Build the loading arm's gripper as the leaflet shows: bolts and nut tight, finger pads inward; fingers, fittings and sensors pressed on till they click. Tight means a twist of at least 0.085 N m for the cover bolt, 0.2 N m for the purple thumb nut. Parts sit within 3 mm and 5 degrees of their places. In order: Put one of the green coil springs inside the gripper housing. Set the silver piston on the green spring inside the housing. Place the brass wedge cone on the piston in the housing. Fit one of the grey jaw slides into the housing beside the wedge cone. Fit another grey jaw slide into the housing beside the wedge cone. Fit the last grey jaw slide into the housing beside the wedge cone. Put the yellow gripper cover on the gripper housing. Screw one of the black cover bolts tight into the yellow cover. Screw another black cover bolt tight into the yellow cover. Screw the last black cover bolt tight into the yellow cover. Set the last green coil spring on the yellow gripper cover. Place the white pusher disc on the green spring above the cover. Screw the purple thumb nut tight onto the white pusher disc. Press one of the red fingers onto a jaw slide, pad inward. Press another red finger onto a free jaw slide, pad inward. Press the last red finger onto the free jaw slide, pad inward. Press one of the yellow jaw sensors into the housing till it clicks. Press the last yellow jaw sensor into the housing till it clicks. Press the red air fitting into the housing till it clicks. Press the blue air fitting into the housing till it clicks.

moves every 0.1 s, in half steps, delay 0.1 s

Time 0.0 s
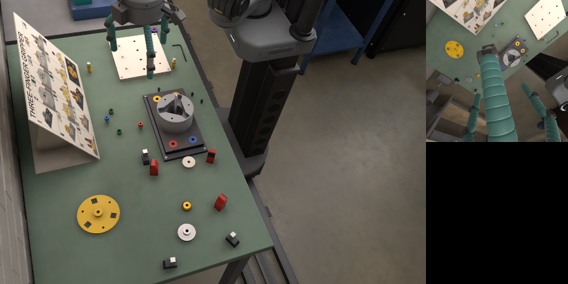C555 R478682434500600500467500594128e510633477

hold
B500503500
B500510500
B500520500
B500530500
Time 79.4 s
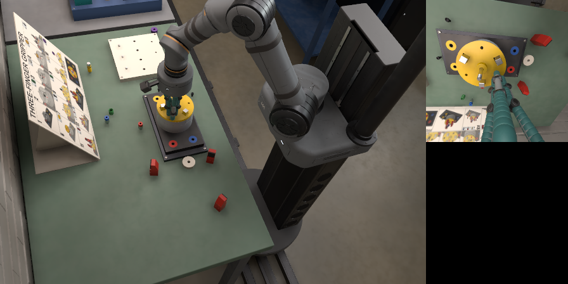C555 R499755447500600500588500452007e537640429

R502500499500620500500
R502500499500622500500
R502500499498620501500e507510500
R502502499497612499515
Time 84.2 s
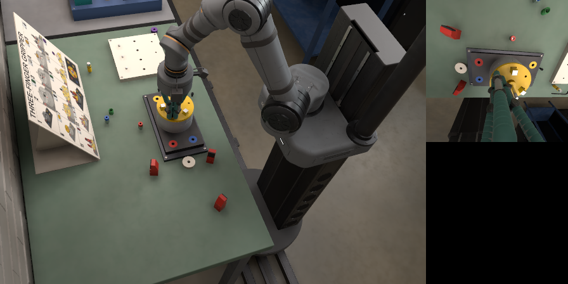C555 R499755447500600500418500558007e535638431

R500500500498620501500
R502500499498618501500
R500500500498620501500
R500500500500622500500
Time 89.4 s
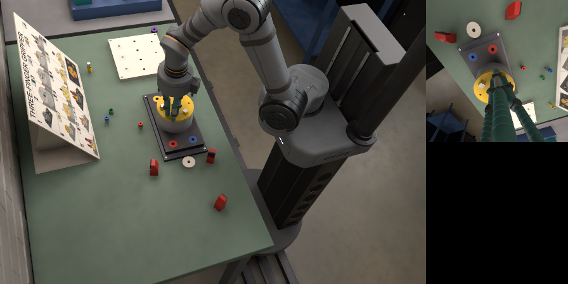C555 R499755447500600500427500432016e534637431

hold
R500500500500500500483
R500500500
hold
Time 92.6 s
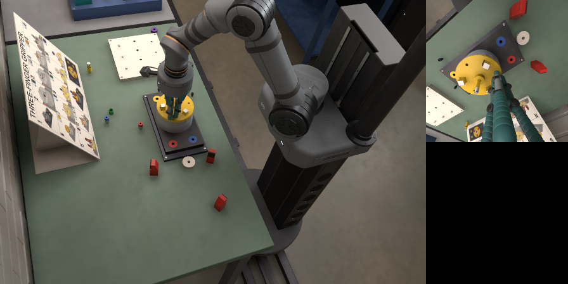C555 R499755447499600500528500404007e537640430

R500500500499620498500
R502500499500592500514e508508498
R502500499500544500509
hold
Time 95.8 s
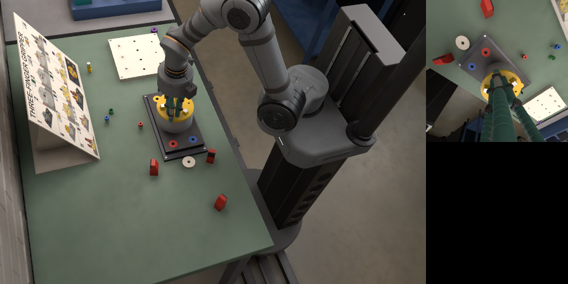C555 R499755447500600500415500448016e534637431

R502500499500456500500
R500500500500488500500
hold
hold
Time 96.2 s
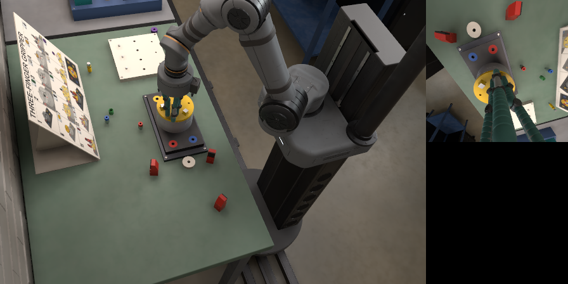C555 R499755447500600500427500432016e534637431

R500500500500502500483
R500500500
hold
hold
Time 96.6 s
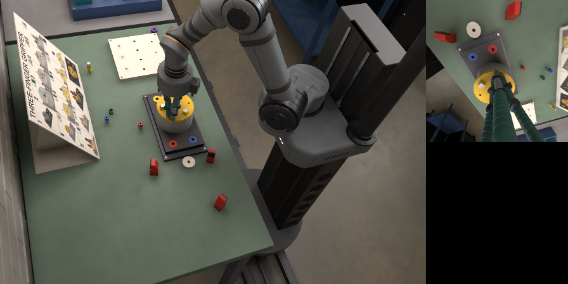C555 R499755447500600500426500432010e534637431

hold
hold
R500500500500526500500
R500500500500574500500
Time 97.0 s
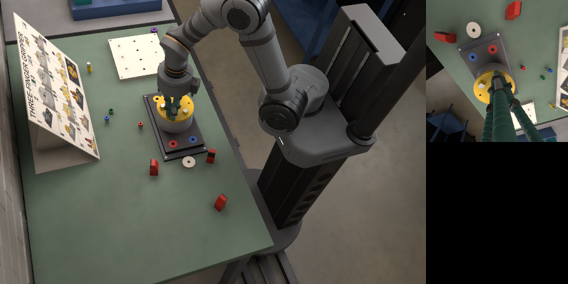C555 R499755447500600500425500434009e534637431

R500500500500608500500
R500500500500618500500
R500500500500620500500
R500500500499620498500
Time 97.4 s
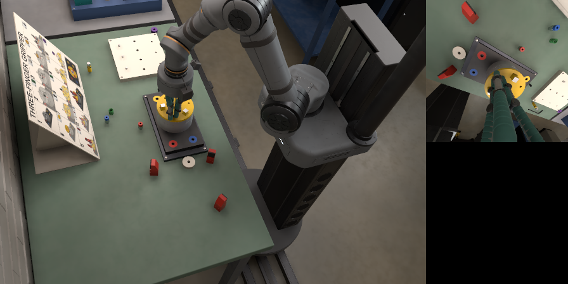C555 R499755447500600501402500518008e535638431

R500500500498618501500
R500500500498620501500
R502500499500620500500
R500500500500620500500e506510494
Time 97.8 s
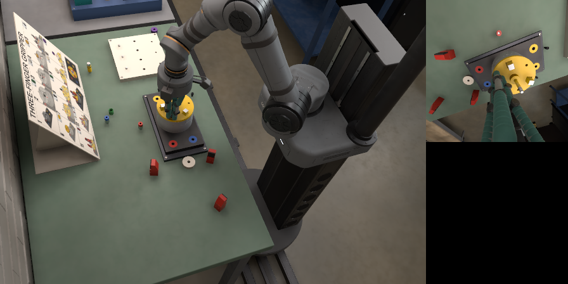C555 R499755447500600500443500582007e535638431

R502500499498620501500
R502500499498622501500
R502500499500620500500
R502500499499620498500
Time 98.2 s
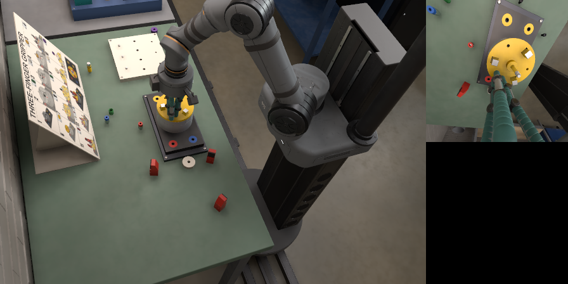C555 R499755447500600500528500596007e536639430

R502500499500622500500
R502500499498622501500
R502500499500622500500
R502500499500624500500
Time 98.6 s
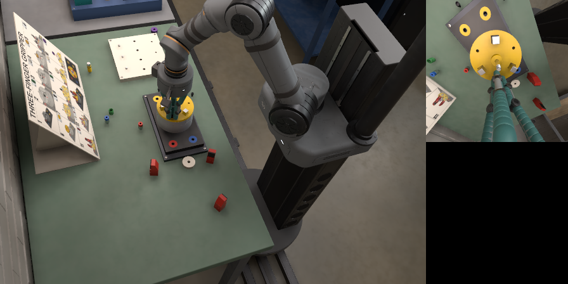C555 R499755447500600500592500539009e537640430

R502500499500622500500
R500500500498622501500e505508501
R500500500500620500500
R500500500500620500500
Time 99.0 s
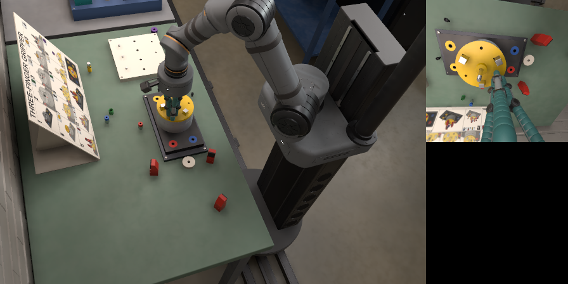C555 R499755447500600500588500452009e537640430

R500502500500622500500
R500502500500622500500
R502502499499622498500
R502502499498622501500
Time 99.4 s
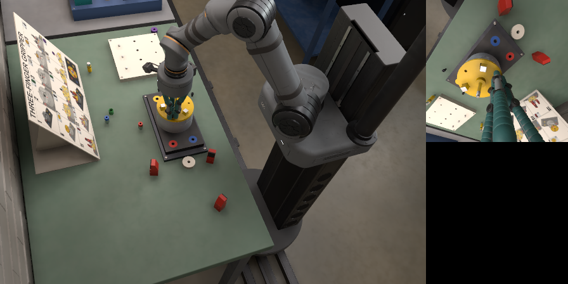C555 R499755447500600501518501402009e538641429

R502502499500596500500
R500502500499548498500
hold
R502502499500502500500
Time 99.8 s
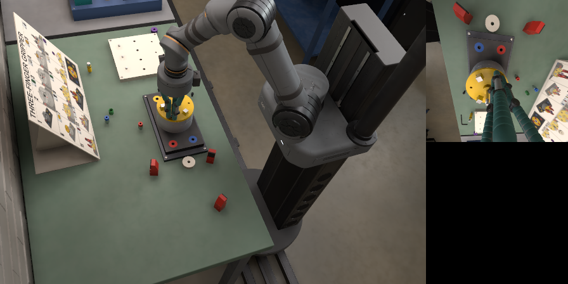C555 R499755447500600500464500407008e538641429

hold
hold
hold
R502500499499498498514
R502500499499498498509
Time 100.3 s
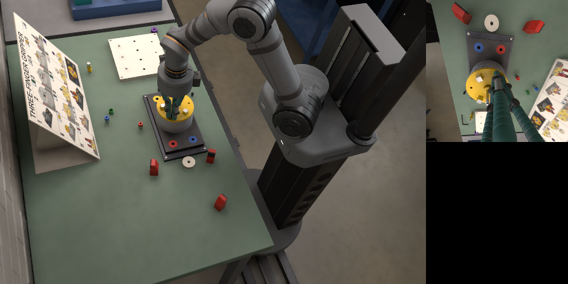C555 R499755447500600500463500407008e538641429

hold
hold
hold
hold
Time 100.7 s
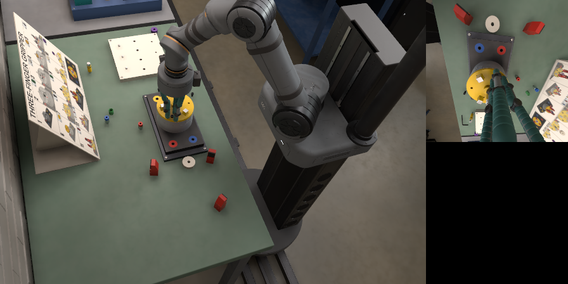C555 R499755447500600500464500407017e538641429

R498492501
R500474500
R499446503501494502500
R502418508501484502500
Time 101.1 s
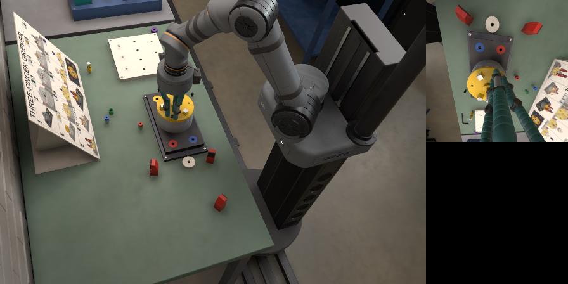C555 R499751447500600500464500407017e539640429

R507418519500460500508
R511442533499430498500
R513474541499410498500
R517496546501400497500e503502520
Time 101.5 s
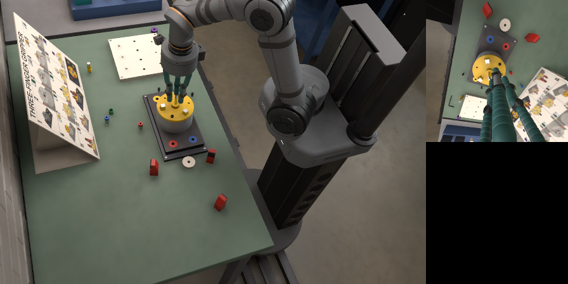C555 R501737453499600500511500401025e546633429

R519506547502398499500e499506522
R518508545500398500500e497502523
R518508548500396500500e497502525
R515510547502398499500
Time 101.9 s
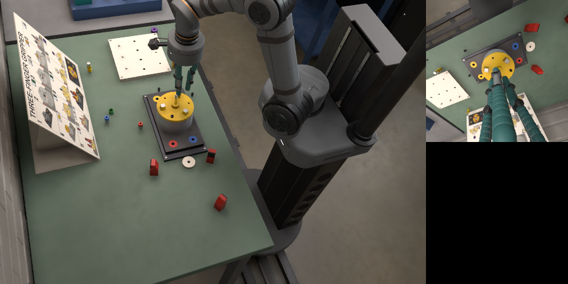C555 R505738462500600500570500429025e546634432

R517508546502398499500
R519508547500396500500
R518510548500398500500
R518510548500396500500
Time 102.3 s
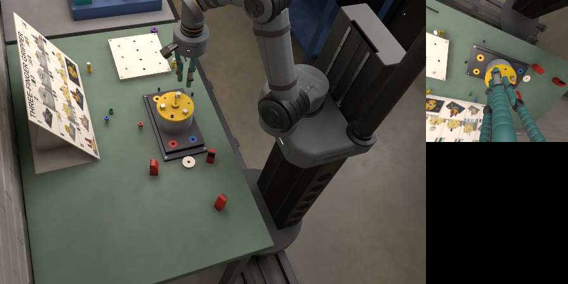C555 R509740472500600500600500498025e545634438

R517508546502396499500
R517508546503398501500
R517512546501398502500
R517518546500398500500
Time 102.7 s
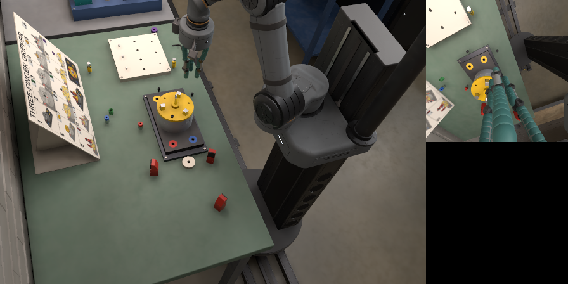C555 R513742482500600500573500568025e544635444

R514542543502408499500e487524541
R513576532502428499500e482540546
R509602518500454500500e476550550
R502612508500480500500
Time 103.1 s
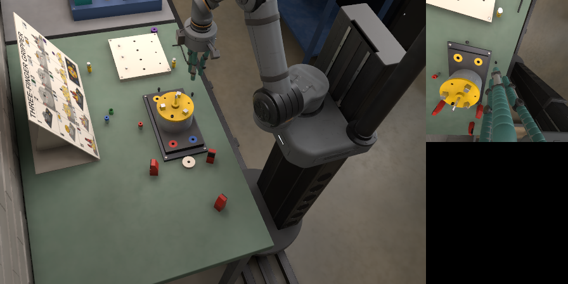C555 R516754490500600499521501598025e541640453

R501600502
R499568498
R501538497
R501514497
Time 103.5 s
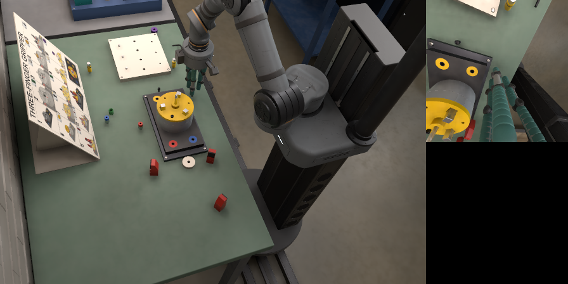C555 R516773491500600499516501599025e535652463

hold
R500500500
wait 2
R500500500500500500497
hold
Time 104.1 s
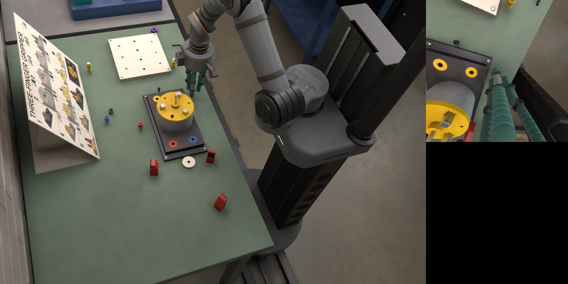C555 R516773491500600500516500599025e535652463

hold
hold
R497504499
R497510499
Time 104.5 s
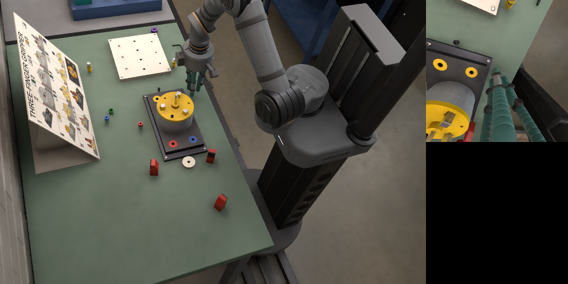C555 R516773491500600500516500599022e535652463

R500516500
R500518500
R500512500
R500506500
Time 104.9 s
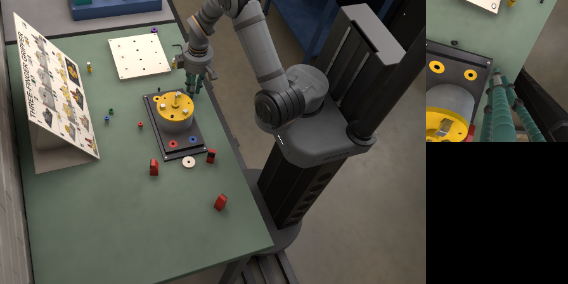C555 R516777491500600499516501599022e534654464

R500502500501500502478
hold
hold
hold
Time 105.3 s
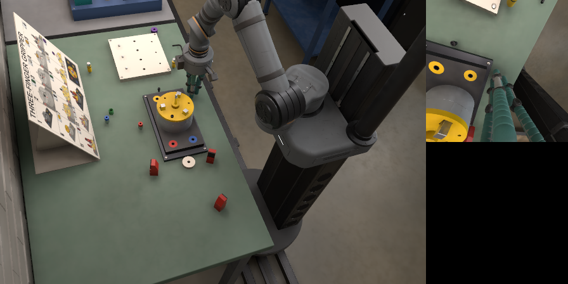C555 R516777491499600500516500599011e534654464

hold
hold
R500492500
R500476500
